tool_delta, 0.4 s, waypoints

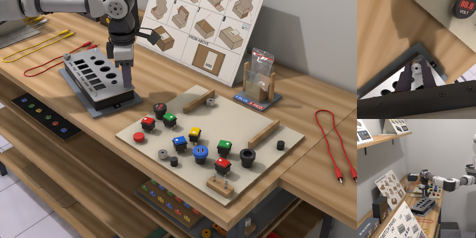R -166 669 1080, -1 100 0, 7 0 -100, 20. Base. Camera 736, -2 60 80, 100 4 0

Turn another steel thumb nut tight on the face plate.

R501501501500500501515
